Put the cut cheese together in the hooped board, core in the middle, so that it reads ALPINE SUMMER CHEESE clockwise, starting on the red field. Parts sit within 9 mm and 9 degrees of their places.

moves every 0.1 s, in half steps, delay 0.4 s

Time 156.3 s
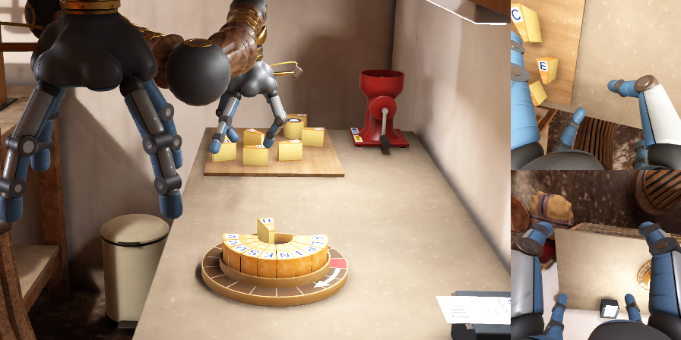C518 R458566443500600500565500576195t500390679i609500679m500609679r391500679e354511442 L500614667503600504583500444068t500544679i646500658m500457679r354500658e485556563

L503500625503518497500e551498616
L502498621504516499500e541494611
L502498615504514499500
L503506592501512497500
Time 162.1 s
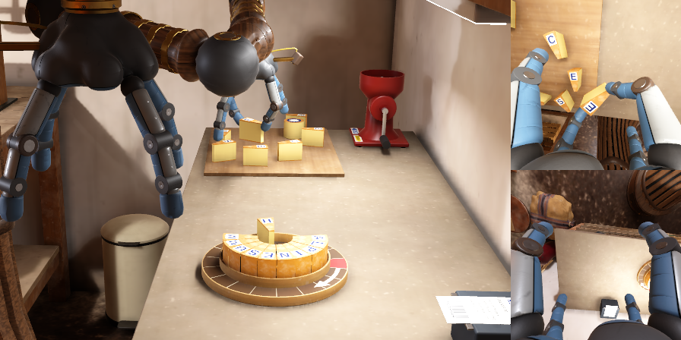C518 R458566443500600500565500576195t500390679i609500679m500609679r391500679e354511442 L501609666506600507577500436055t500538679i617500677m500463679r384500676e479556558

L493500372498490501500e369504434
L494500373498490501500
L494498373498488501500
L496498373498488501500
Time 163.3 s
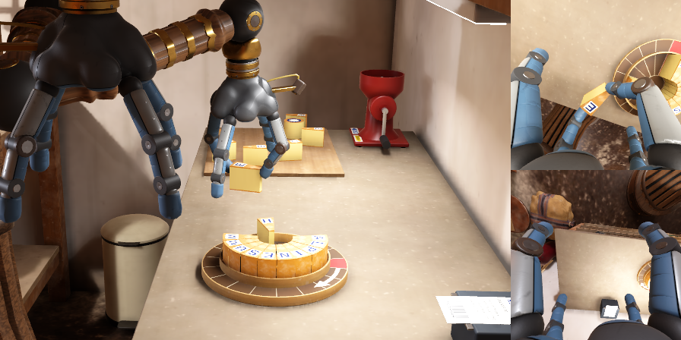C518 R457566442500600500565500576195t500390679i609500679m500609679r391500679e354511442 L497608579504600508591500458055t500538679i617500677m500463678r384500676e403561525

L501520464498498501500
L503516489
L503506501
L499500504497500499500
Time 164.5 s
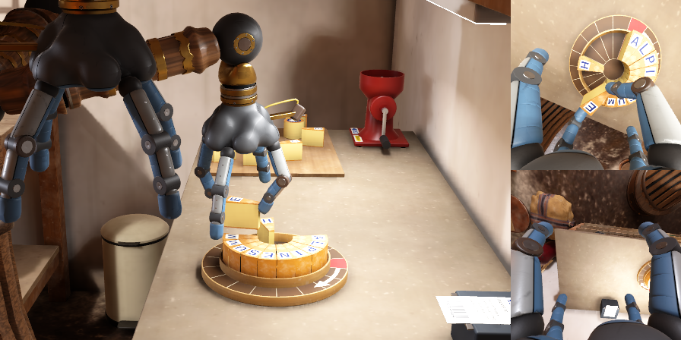C518 R457566442500600500565500576195t500390679i609500679m500609679r391500679e354511442 L496614550504600507594499465055t500538679i617500677m500463678r384500676e393563526

L500526500e499510503
L498522501
L498516501
L501512502
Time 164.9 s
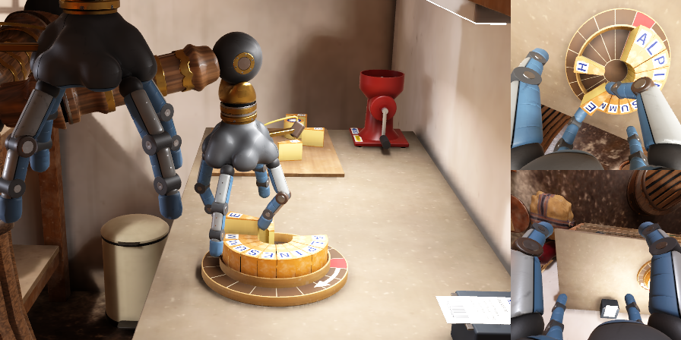C518 R457566442500600500565500576195t500390679i609500679m500609679r391500679e354511442 L496622550504600508594499465055t500538679i617500677m500463678r384500676e392568527

hold
hold
L499500504
hold
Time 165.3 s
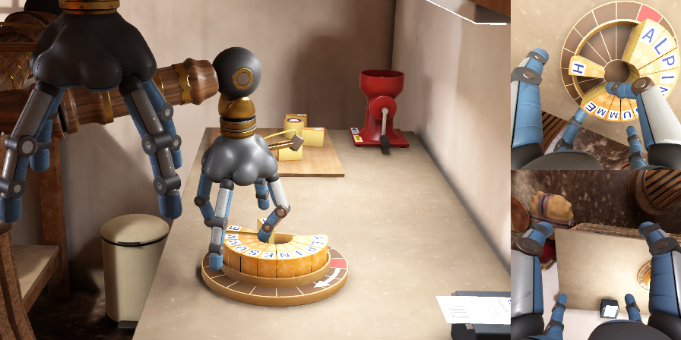C518 R457566442500600500565500576195t500390679i609500679m500609679r391500679e354511442 L496627550504600507594499465055t500538679i617500677m500463678r384500676e391569527

hold
hold
hold
L500500506
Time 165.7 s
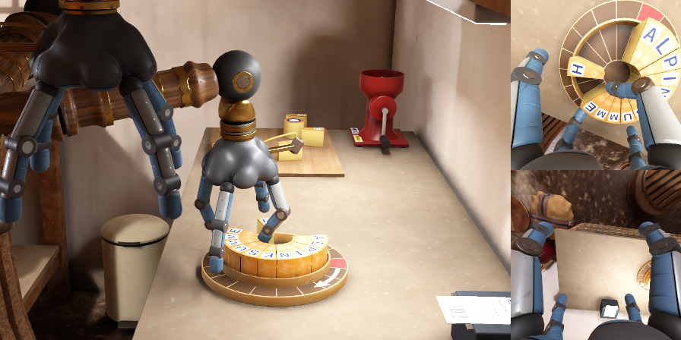C518 R457566442500600500565500576195t500390679i609500679m500609679r391500679e354511442 L496627550504600507594499465055t500538678i617500677m500463678r384500676e391570527

hold
Lt500491497i499500500m500511497
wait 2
Lt500494498m500508497
Lt500498499m500502499
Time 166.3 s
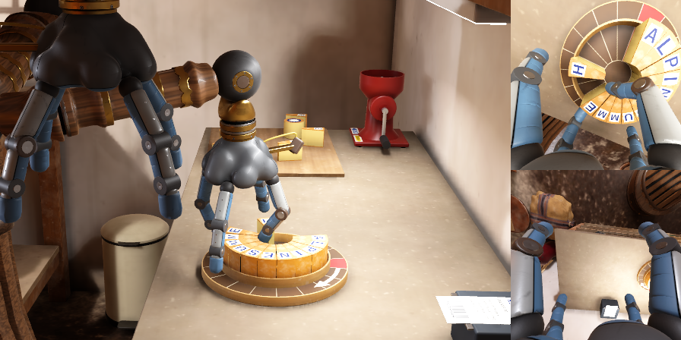C518 R457566442500600500565500576195t500390679i609500679m500609679r391500679e354511442 L496627550504600507594499465055t500538678i616500677m500463678r384500676e391570527

Lt500501500m500499500
Lt500501500m500499500
Lt500502500m500498500
Lt500502500m500498500
Lt500505500i509500496m500495500r491500496
Lt500503500i516500491r484500492
Li517500490r483500490
Li516500489r484500489
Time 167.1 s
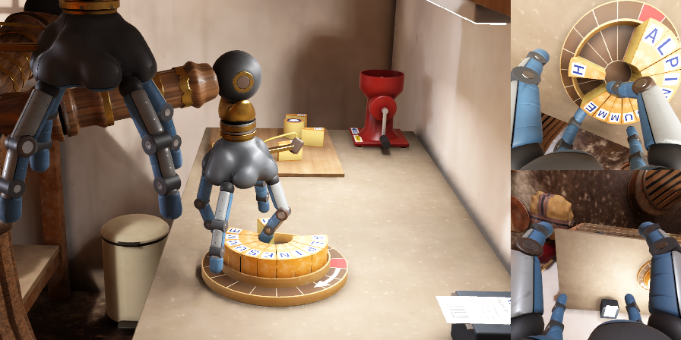C518 R457566442500600500565500576195t500390679i609500679m500609679r391500679e354511442 L496627550504600507594499465061t500541679i616500677m500461679r384500676e391570527

L501496504i512500492r486500490
L501480504i509500494r489500492
L499462503i506500495r493500495
L499442504i505500496
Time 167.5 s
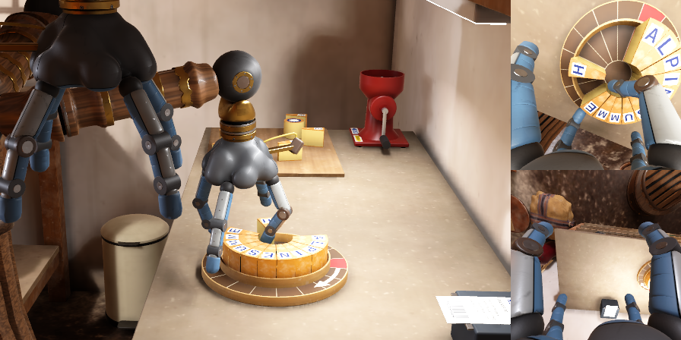C518 R457566442500600500565500576195t500390679i609500679m500609679r391500679e354511442 L496627550504600507594499465068t500544679i634500667m500457679r366500667e391570527

L501436515r499500499
L507458540e525476494
L511484570498498501500e537490496
L517496602r497500497e554500499
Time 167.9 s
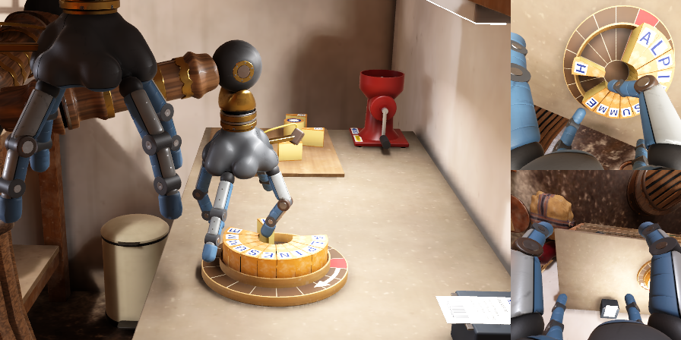C518 R457566442500600500565500576195t500390679i609500679m500609679r391500679e354511442 L496620551504600507594499465068t500544679i644500659m500456679r354500658e392566526

L521500621e568504501
L522500630500498500500e582506505
L520500630501496502500e594504509
L520500630501496502500e602502515
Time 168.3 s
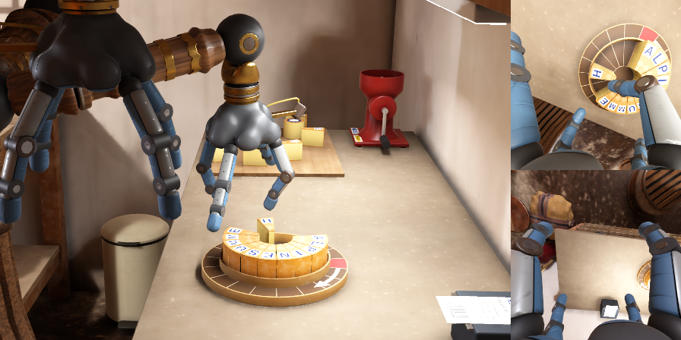C518 R457566442500600500565500576195t500390679i609500679m500609679r391500679e354511442 L498614565504600506594498466068t500544679i646500657m500456679r356500660e399563525

L522500630500498500500
L522500630500498500500
L520500632500496500500
L520500632e619498547
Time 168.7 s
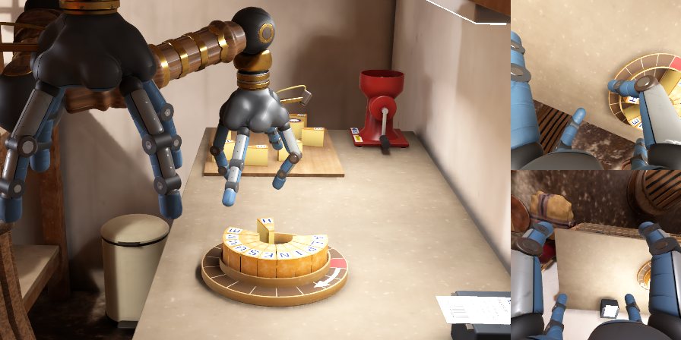C518 R457566442500600500565500576195t500390679i609500679m500609679r391500679e354511442 L503614593503600505595499468068t500544679i646500657m500456679r356500660e420563527

L522500630500498500500
L522498630500498500500
L522498630500496500500
L522500630e607496583
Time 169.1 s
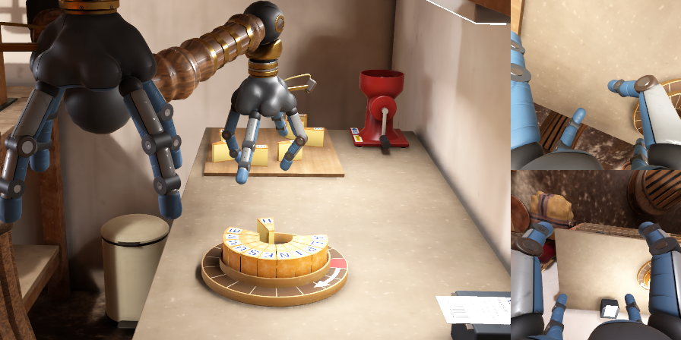C518 R458566442500600500565500576195t500390679i609500679m500609679r391500679e354511442 L508614625502600504595499469068t500544679i646500657m500456679r356500660e447562536

L520500630500498500500e601494589
L519498628500498500500e592498594
L519498628e584498601
L521498628500496500500e577494605
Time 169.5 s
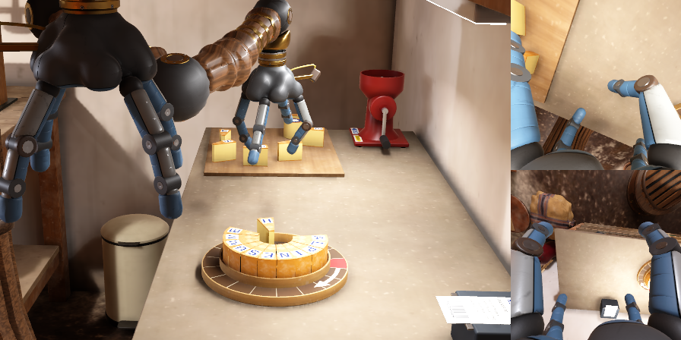C518 R458566443500600500565500576195t500390679i609500679m500609679r391500679e354511442 L513614650502600503596499471068t500544679i646500657m500456679r356500660e474561553

L521498628e569496612
L519498628501498497500e558498611
L519498627501498497500e550494612
L520498626e543492617
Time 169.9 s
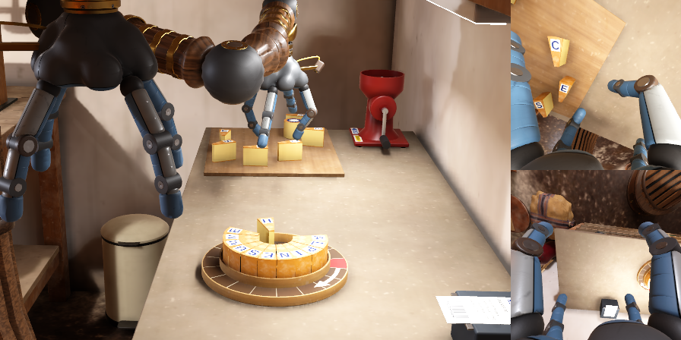C518 R458565443500600500565500576195t500390679i609500679m500609679r391500679e354511442 L518614682500600502596500473068t500544679i646500657m500456679r356500660e495559578

L520498626501498497500e534492617
L520498626501496497500e527490620
L523498627e519490622
L522498625502498499500e511492623
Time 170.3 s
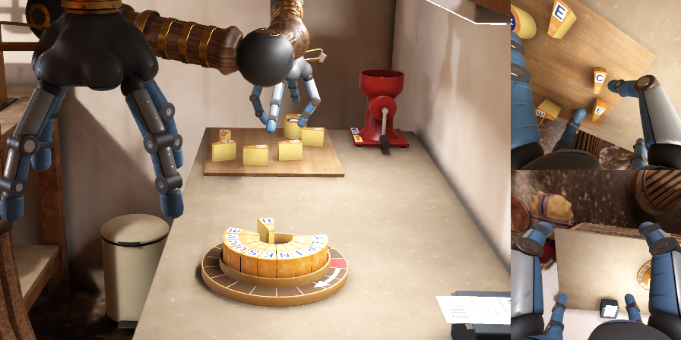C518 R458566443500600500565500576195t500390679i609500679m500609679r391500679e354511442 L522614707500600501597500474068t500544679i646500657m500456679r356500660e507557605

L520498626501498497500e503492623
L520498626501498497500e495488626
L521500621501498497500e487488620
L522512611501498497500e480496612
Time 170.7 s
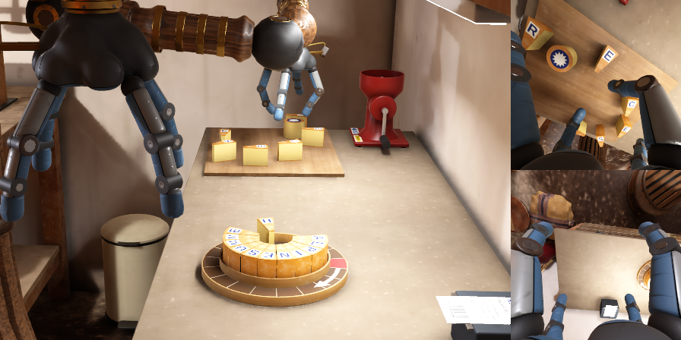C518 R458565443500600500565500576195t500390679i609500679m500609679r391500679e354511442 L527614736500600500597501476068t500544679i646500657m500456679r356500660e511554634

L519526595501498497500e476506599
L512532561e481510559
L507528527e491514524
L506514504
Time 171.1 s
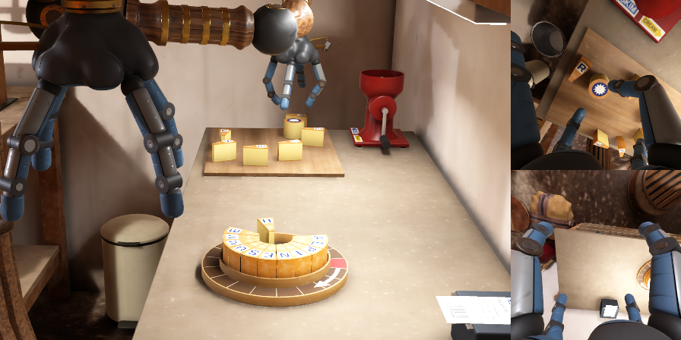C518 R458565443500600500565500576195t500390679i609500679m500609679r391500679e354511442 L531616763499600499597501478068t500544679i646500657m500456679r356500660e508552663

hold
hold
L498498501
L498502501
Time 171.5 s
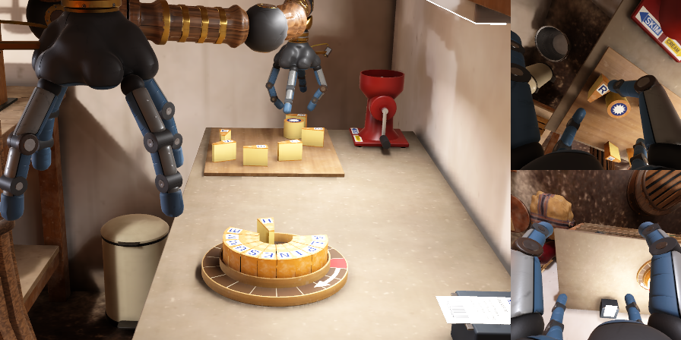C518 R458565443500600500565500576195t500390679i609500679m500609679r391500679e354511442 L533622772500600499598500478068t500544679i646500657m500456679r356500660e505554673

L499512498
L501522496
L499526498
L497524499
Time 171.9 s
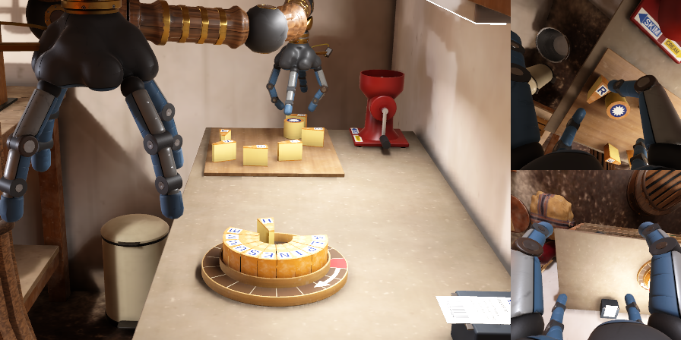C518 R458565443500600500565500576195t500390679i609500679m500609679r391500679e354511442 L533622772500600500598500478068t500544679i646500657m500456679r356500660e505554672

L497516499
L497508499
L498502501
hold
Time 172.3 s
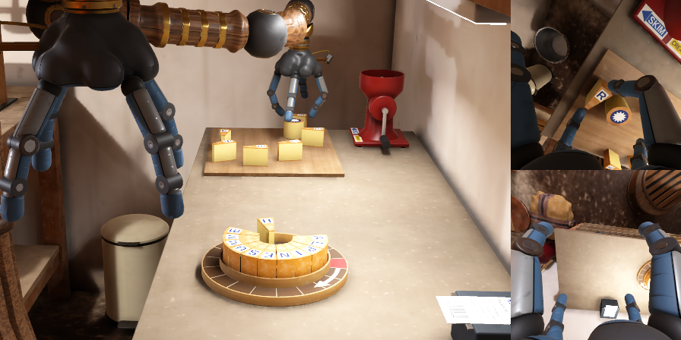C518 R458565443500600500565500576195t500390679i609500679m500609679r391500679e354511442 L534628772500600500598500478068t500544679i646500657m500456679r356500660e505557672

hold
hold
hold
hold
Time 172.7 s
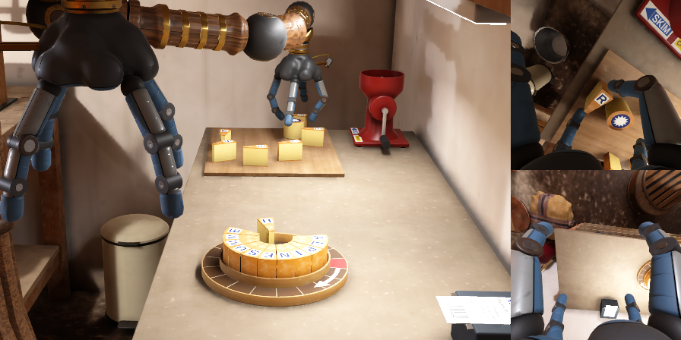C518 R458565443500600500565500576195t500390679i609500679m500609679r391500679e354511442 L534629772500600500598500478068t500544679i646500657m500456679r356500660e505558672

L494496496
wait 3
Lt500498500m500503500r498500498
Lt500495500m500506500
Lt500495500
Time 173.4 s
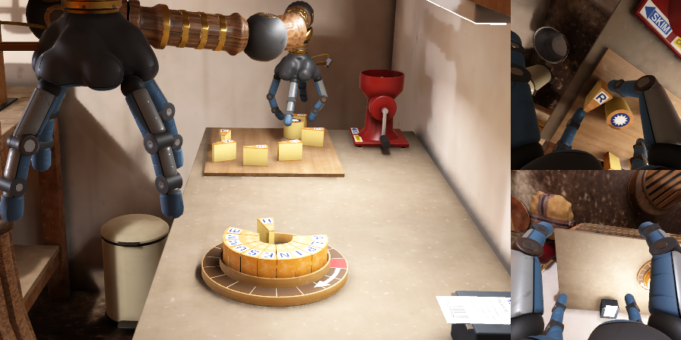C518 R458565443500600500565500576195t500390679i609500679m500609679r391500679e354511442 L533629771500600500598500478068t500544679i646500657m500456679r356500660e505558671

Lt500495500m500506500r497500497
Lt500495500m500506500
Lt500498499i499500501m500505498r497500497
Lt500495498i497500503m500509496r499500499
Lt500492496i492500506m500513494r504500503
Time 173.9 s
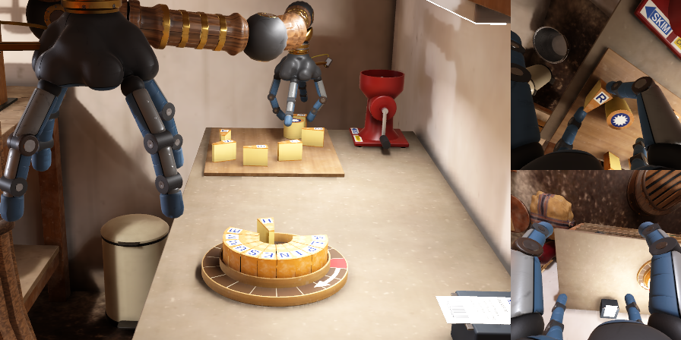C518 R458565443500600500565500576195t500390679i609500679m500609679r391500679e354511442 L533629771500600500598500478058t500539679i646500657m500462680r358500661e505558672

L497496499i491500507r507500505
L497480499t500490496i492500506r507500505
L498462501i492500506r504500503
L496436501i492500505r501500500e504464499
L496418499t500491497i492500505r499500499e504454501
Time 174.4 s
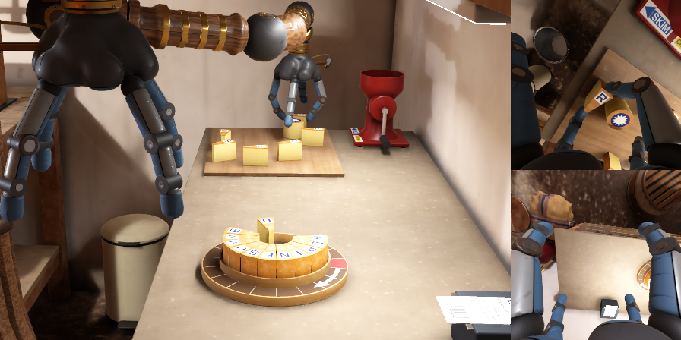C518 R458565443500600500565500576195t500390679i609500679m500609679r391500679e354511442 L533629771500600500598500478055t500538679i639500664m500464679r365500667e505558671

L494422487500504500500i492500505r499500499e507462489
L491442473500512500500i492500505
L488466439500528500500i491500505
L484488406500544500500
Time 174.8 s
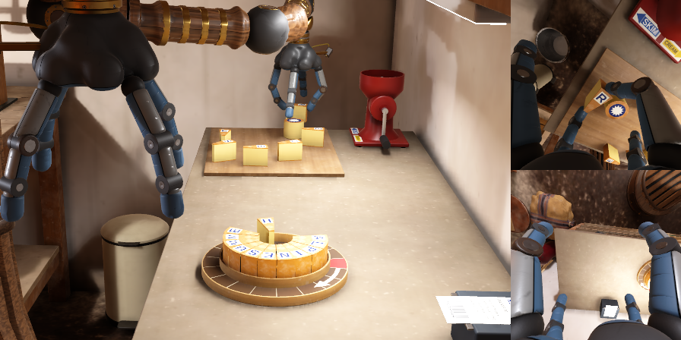C518 R458565443500600500565500576195t500390679i609500679m500609679r391500679e354511441 L534616771500600500598500478055t500538679i629500670m500463679r374500673e506551671

L482498382499556503500e521514377
L479498372499562503500i497500501
L476498369499562503500
L476500371499562503500i497500501
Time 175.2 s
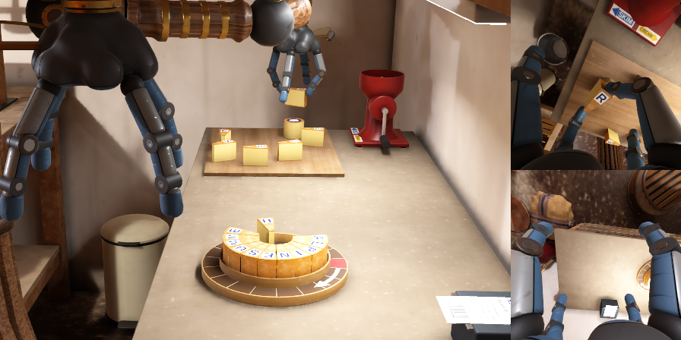C518 R458565443500600500565500576195t500390679i609500679m500609679r391500679e354511442 L531608759502600501591499458055t500538679i620500676m500463679r376500674e510550657

L476500371499562503500e489516371
L476498371499562503500e483478366
L478498368497562503500e475472367
L477498366497562503500e465494375
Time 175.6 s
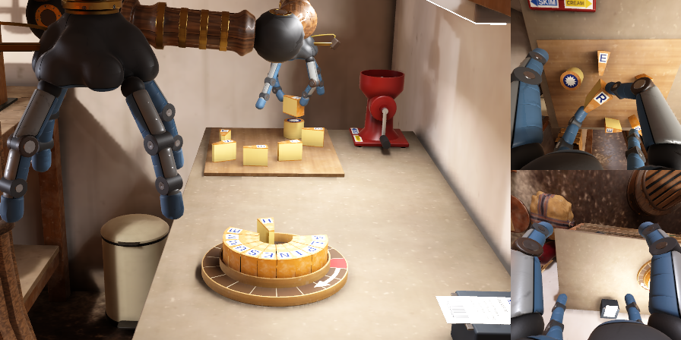C518 R458566443500600500565500576195t500390679i609500679m500609679r391500679e354511442 L527608730501600501562500421055t500538679i616500677m500463679r376500674e511554629

L476500371499564503500e455512378
L478500370499564503500e447510377
L478500368499562503500
L478498368499562503500e430488382
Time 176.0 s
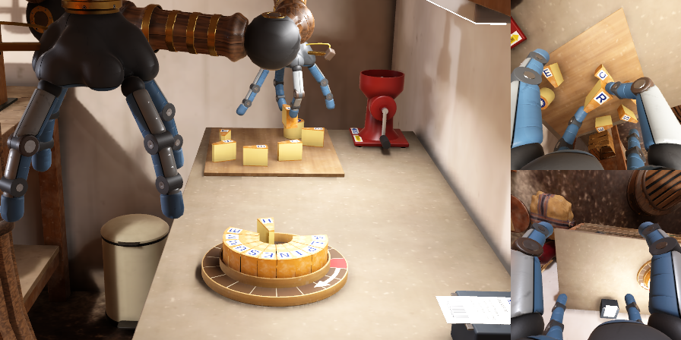C518 R458565443500600500565500576195t500390679i609500679m500609679r391500679e354511442 L522608701502600501518500402055t500538679i615500677m500463679r376500674e506551600

L476498371499562503500e419464381
Re506504500 L476498371499562503500e411474388
L476498371499562503500e405496397
L478500370499562503500e396506402
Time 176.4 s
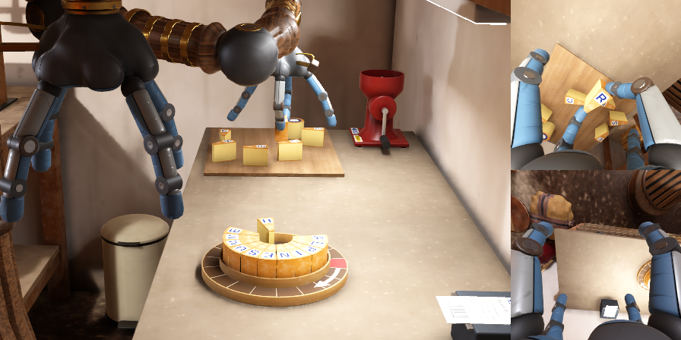C518 R458565443500600500565500576195t500390679i609500679m500609679r391500679e354511442 L518609673501600501470501405055t500538679i615500677m500463679r376500674e492552573

L480496370498562501500
L479498372498562501500
L477500373499562503500
L479500372499562503500e383504440
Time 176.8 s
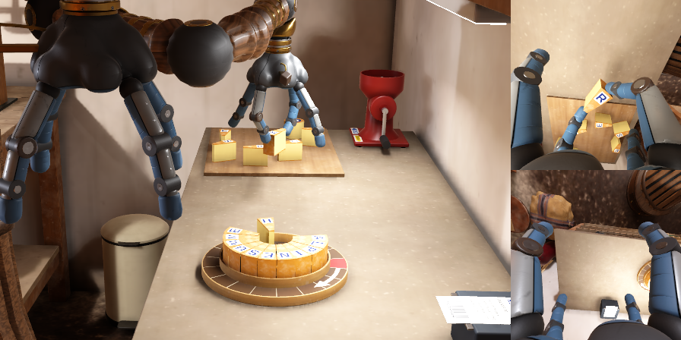C518 R458566443500600500565500576195t500390679i609500679m500609679r391500679e354511442 L513609644501600501429501429055t500538679i615500677m500463679r376500674e471549549

L480500374498562501500e387498451
L480498374498562501500e390500460
L480498374498562501500e393502468
L480498374498560501500e397500475
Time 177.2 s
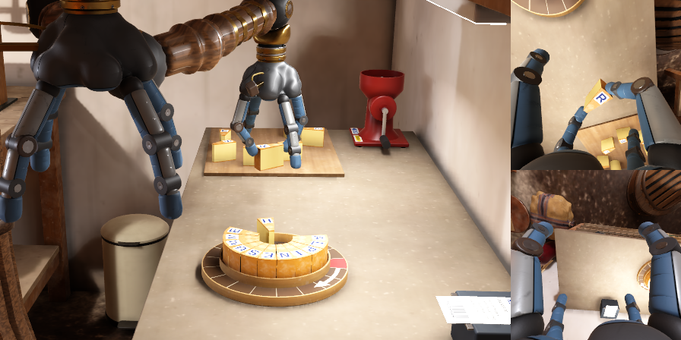C518 R458566442500600500565500576195t500390679i609500679m500609679r391500679e354511442 L509609615501600501404501470055t500538679i615500677m500463679r376500674e445550533

L480500374498560501500e408502484
L482500375498562501500e414504488
L483502385498558501500e430500493
L484506400498550501500
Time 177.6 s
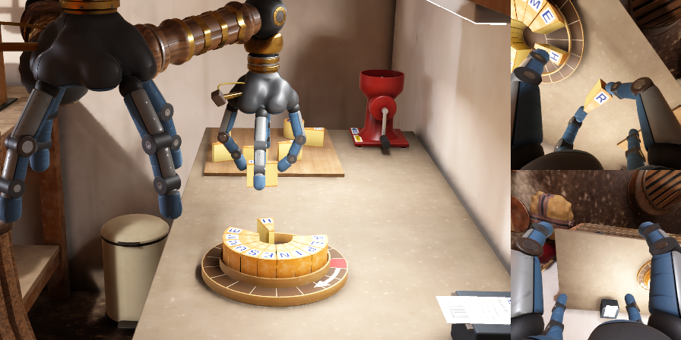C518 R457566442500600500565500576195t500390679i609500679m500609679r391500679e354511442 L503609582501600501403500524055t500538679i615500677m500463679r376500674e420551526

L488516432498532501500
L495522466498516501500
L499516490498506501500
hold
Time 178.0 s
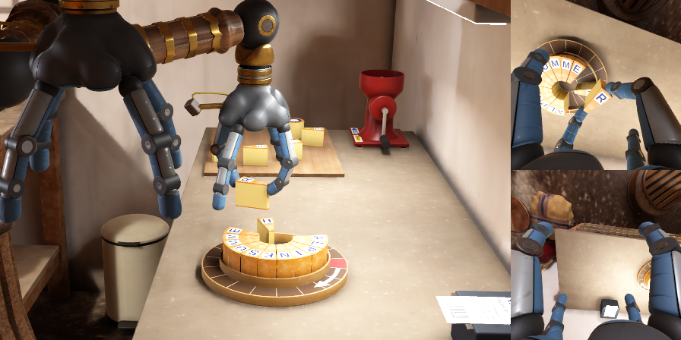C518 R457566442500600500565500576195t500390679i609500679m500609679r391500679e354511442 L500609560500600501419500558055t500538679i615500677m500463679r376500674e403552524

hold
hold
hold
L501500504
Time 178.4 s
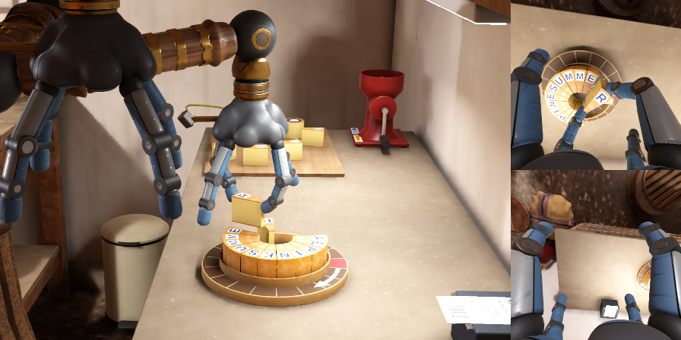C518 R458566443500600500565500576195t500390679i609500679m500609679r391500679e354511442 L499613554500600500424500565055t500538679i615500677m500463679r376500674e400554524

hold
L503502508
L503502508
hold
hold
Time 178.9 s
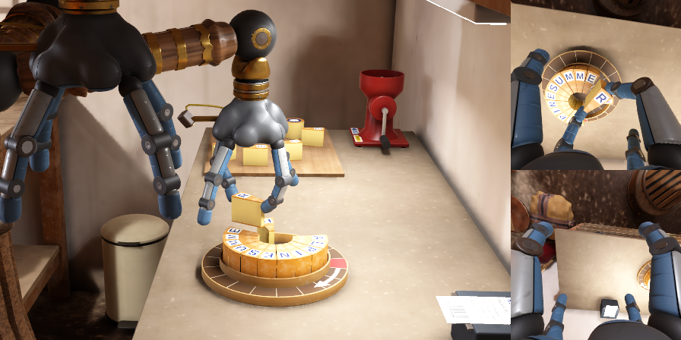C518 R457566442500600500565500576195t500390679i609500679m500609679r391500679e354511442 L499613555500600500423500564055t500538679i615500677m500463679r376500674e400553524

L499510503
L497524503500502500500
L497530503
L499530503
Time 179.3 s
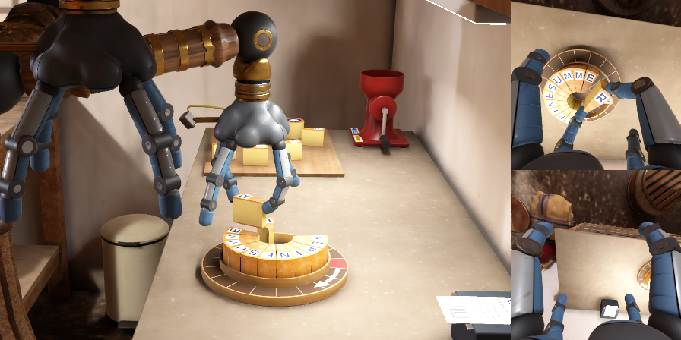C518 R457566442500600500565500576195t500390679i609500679m500609679r391500679e354511442 L500613555500600500423500564055t500538679i615500677m500463679r376500674e401554524

L499532503e501512502
L498530501
L497524499
L496522501
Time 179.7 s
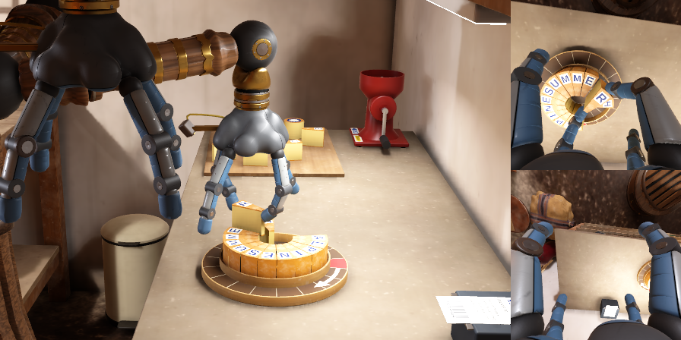C518 R457566442500600500565500576195t500390679i609500679m500609679r391500679e354511442 L499619555500600500424500565055t500538679i615500677m500463679r376500674e400558525

L498516501
L501510502
hold
hold
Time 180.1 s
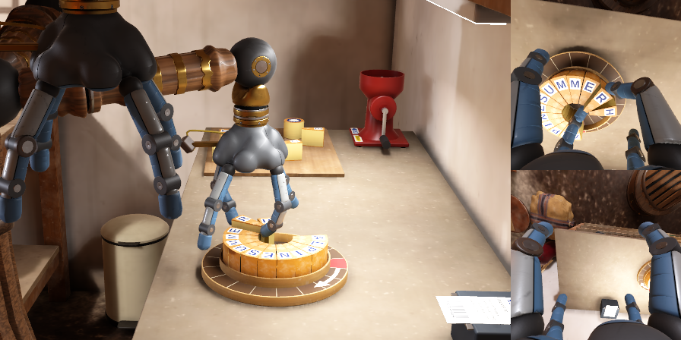C518 R457566442500600500565500576195t500390679i609500679m500609679r391500679e354511442 L499625555500600500424500565055t500538679i615500677m500463679r376500674e399560525

L499500503t500493497m500509497r496500498
Lt500498499m500503499r499500499
Lt500501500m500499500r501500500
Lt500501500m500499500r501500501
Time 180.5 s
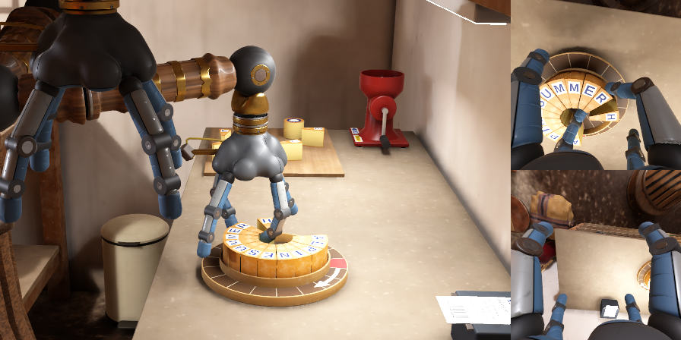C518 R457566442500600500565500576195t500390679i609500679m500609679r391500679e354511442 L499627555500600500424500565055t500538679i615500677m500463679r376500674e399561525

Lt500502500m500499500r504500502
Lt500502500m500498500
Lt500505500i509500496m500495500r494500497
Lt500504500i519500490r485500490
Lt500502500i520500489r481500487
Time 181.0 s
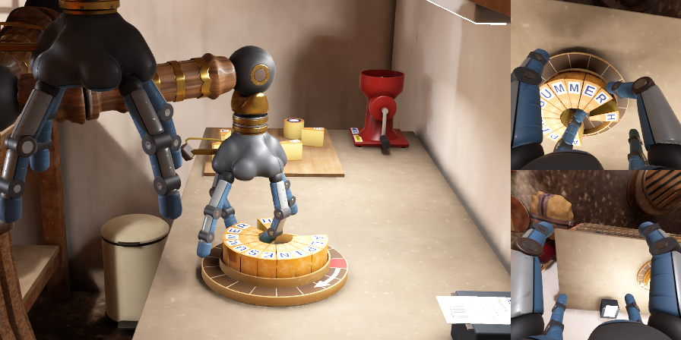C518 R457566442500600500565500576195t500390679i609500679m500609679r391500679e354511442 L499627555500600500424500565060t500540679i615500677m500461679r377500675e399561525

Li516500489r486500490
L499496504i511500492r490500492
L499484504i509500492r494500495
L501468502
L500450506498498501500i504500496
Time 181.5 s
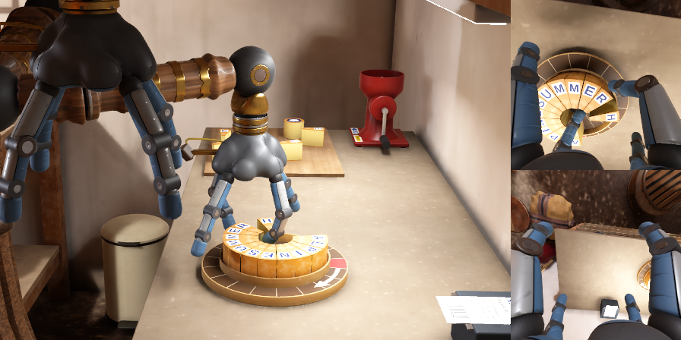C518 R457566442500600500565500576195t500390679i609500679m500609679r391500679e354511442 L499627555500600500424500565068t500544679i634500667m500456679r362500665e399561525

L501444516498496501500
L508462544500492500500r499500499e527480498
L514486573500486500500e544490500
L519498601500480500500e564498504
